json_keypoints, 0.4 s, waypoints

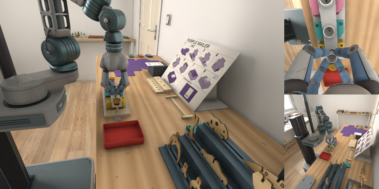R 400 -41 898, 0 0 -100, 65 -76 0, 23, tips 0 -21 157, 21 0 157, 0 21 157, -21 0 157. Base. Camera 357 -639 1186, 23 86 -46, 97 -23 5
{"arm": {"points": [400.3, -41.2, 1017.8, 386.1, -24.9, 897.9, 414.1, -57.3, 897.8], "thumb": [0.0, -20.6, 156.9], "index": [21.0, 0.0, 157.1], "middle": [0.0, 21.3, 156.7], "ring": [-20.7, 0.0, 156.9]}, "base": [0.0, 0.0, 0.000]}

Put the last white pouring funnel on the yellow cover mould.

{"arm": {"points": [400.0, -40.3, 1009.0, 391.1, -30.5, 888.9, 409.7, -51.6, 889.1], "thumb": [0.0, -15.3, 154.7], "index": [13.0, 0.0, 153.7], "middle": [0.0, 13.5, 153.4], "ring": [-12.8, 0.0, 153.9]}, "base": [-0.1, 0.0, 0.000]}
